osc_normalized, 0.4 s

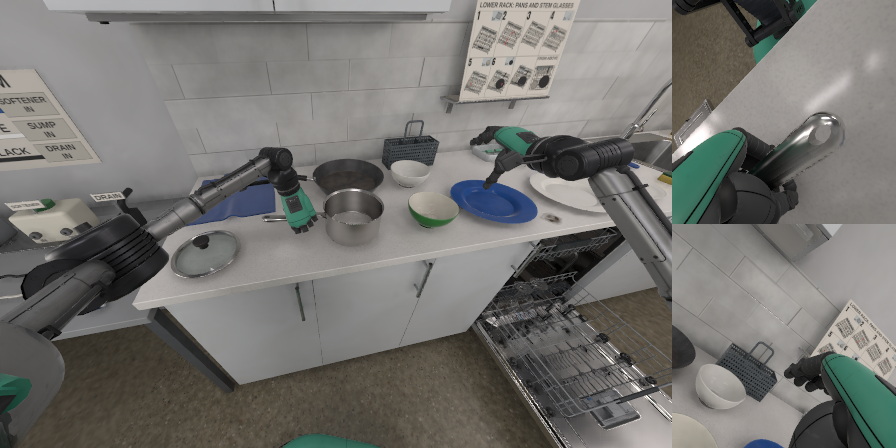R 673 -260 1142, 58 11 -81, 79 19 59, 96, tips 15 -12 123, 22 106 124, 3 106 126, -13 106 122, -28 104 102. L 608 200 949, 58 4 -81, 72 45 53, 0, tips 17 -44 124, 22 -52 119, 5 -37 102, -9 -31 90, -20 -36 91. Base. Head 9 37. Camera 110 12 1387, 75 12 -65, 15 -99 -1

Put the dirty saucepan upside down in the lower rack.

[0.000, 0.000, 0.000, 0.000, 0.000, 0.000, -1.00, 0.000, 0.000, 0.000, 0.000, 0.000, 0.000, 0.000, 0.000, 0.000, 0.000, 0.000, 0.000, 0.000, 0.000, 0.000, -0.391, -0.040, 0.047, -0.090, 0.192, 0.385, 1.00, -0.003, 0.020, 0.003, 0.000, 0.000, 0.000, 0.005, 0.001, -0.007, 0.000, 0.000, 0.000, 0.000, 0.000, 0.000, 0.000, 0.000, 0.000, 0.000, 0.000]
